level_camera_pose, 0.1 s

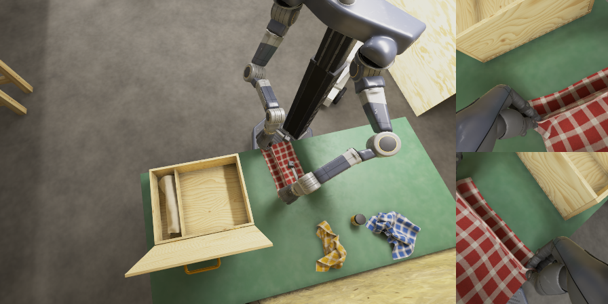R 215 1158 523, 43 89 17, -74 45 -50, 0, tips 16 49 121, 21 57 126, 3 54 124, -12 47 120, -28 52 109. L 289 1159 287, 37 89 27, 81 -45 36, 0, tips 13 -48 124, 22 -52 126, 4 -53 127, -12 -43 120, -28 -49 109. Base. Camera 2060, 0 92 39, 100 0 0
R554790381543589517426545450000t500500500i500500500m500500500r500500500l500500500 L572790322537589527581455536000t500500500i500500500m500500500r500500500l500500500 B500500500

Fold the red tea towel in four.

R558784382534593513424535445000t503525486i499481492m501493496r500501500 L576784323528593524585465538000t507466481i496525488m501513493l500499500
